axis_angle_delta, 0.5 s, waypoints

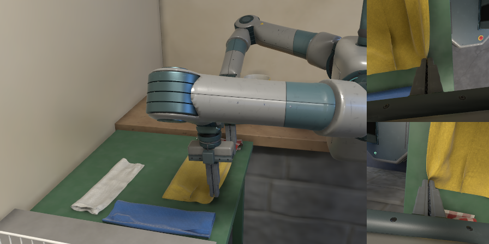R 439 -172 38, -7 0 -100, 100 0 -7, 2. L 446 111 38, -7 0 -100, -100 0 7, 2. Base. Camera 241 1066 694, 27 -88 -39, -96 -28 -4

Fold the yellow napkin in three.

right position: 3.5 0.0 2.9; rotation: 0.00 1.00 -0.01 9.5; gripper: 0.0
left position: 3.3 0.0 2.9; rotation: -0.01 1.00 0.01 9.3; gripper: 0.0
base: 0.0 0.0 0.0
